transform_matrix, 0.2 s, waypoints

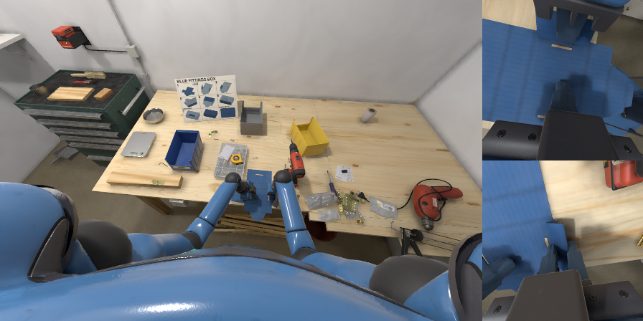R 441 -138 835, 0 1 -100, 0 -100 -1, 19. L 431 -39 829, 1 -53 -85, -100 -2 0, 0. Base. Camera 99 7 1685, 55 6 -83, 10 -99 0
right matrix: 1.000 -0.003 -0.002 0.441 -0.003 -1.000 0.014 -0.138 -0.002 -0.014 -1.000 0.835; gripper: 0.019
left matrix: 0.015 -1.000 0.009 0.431 -0.851 -0.018 -0.525 -0.039 0.525 0.000 -0.851 0.829; gripper: 0.000
base: 0.000 0.000 0.000

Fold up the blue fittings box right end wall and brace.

right matrix: 1.000 -0.004 -0.001 0.442 -0.004 -1.000 0.003 -0.138 -0.001 -0.003 -1.000 0.833; gripper: 0.013
left matrix: 0.017 -1.000 0.008 0.431 -0.852 -0.018 -0.523 -0.040 0.523 0.002 -0.852 0.826
